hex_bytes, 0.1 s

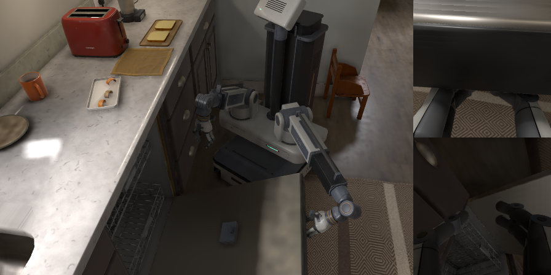R -101 1154 1219, -9 99 -6, 77 3 -63, 39, tips 0 -28 145, 12 27 146, -12 27 146. L 312 1305 789, -71 70 10, 16 3 99, 0, tips 0 7 143, 12 -5 147, -12 -4 146. Camera 1682, -5 68 73, 100 7 0

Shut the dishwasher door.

8047FD801800800800B0580080080080080080080080080096A7F879A84081B7FFFF88007977CB8008577D38008567D9
